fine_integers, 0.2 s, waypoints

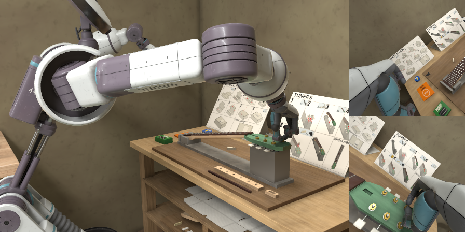R 773 -241 169, 0 0 -100, 97 24 0, 0, tips 24 43 133, 27 71 135, 9 54 91. L 562 517 351, 0 0 -100, -100 0 0, 42, tips 22 -16 147, 21 -101 148, 9 -55 93. Base. Camera -19 -1274 566, 33 92 -23, 94 -35 -4
77331,-24149,16892,-19370,-24684,41,0,2372,4322,13342,2718,7055,13532,894,5395,9116,56191,51698,35112,-22219,22192,-75,4157,2181,-1560,14677,2150,-10056,14838,893,-5458,9280,0,0,0

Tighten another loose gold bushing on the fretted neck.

77232,-24107,16954,-20531,-23725,38,0,2666,5931,12477,3003,5666,12669,894,5395,8716,56163,51680,35113,-22151,22215,-99,4069,2084,-1668,14622,2144,-10052,14841,894,-5459,9229,-9,-8,-8
